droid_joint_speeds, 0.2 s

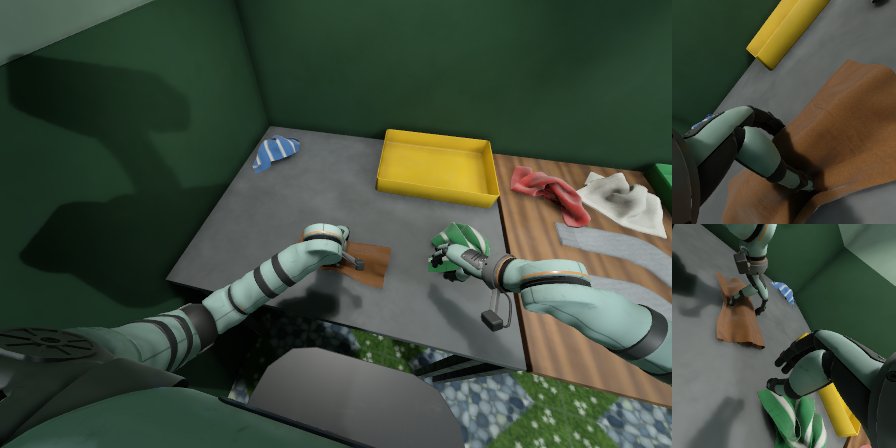R joints 31 62 -45 132 54 -57 43, 393 -136 891, 13 12 -98, 70 70 18, 18, tips 13 24 104, 18 55 105, 3 54 105. L joints 21 19 -36 109 29 -99 76, 445 102 793, 0 0 -100, -100 0 0, 67, tips 13 4 104, 18 -76 105, 3 -76 105. Torso joints 264. Base. Head 14 49. Camera 120 18 1381, 56 16 -81, 25 -97 -3

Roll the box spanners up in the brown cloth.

[0.00, 0.00, 0.00, 0.00, 0.00, 0.00, 0.00, 0.77, 0.000, 0.000, 0.000, 0.000, 0.000, 0.000, 0.000, 0.000, 0.000, 0.00, 0.00, 0.00, 0.00, 0.00, 0.00, 0.00, 0.29, 0.000, -0.015, 0.001, 0.000, 0.012, -0.001, 0.000, 0.014, 0.000, 0.000, 0.000, 0.000, 0.00, 0.00, 0.00]
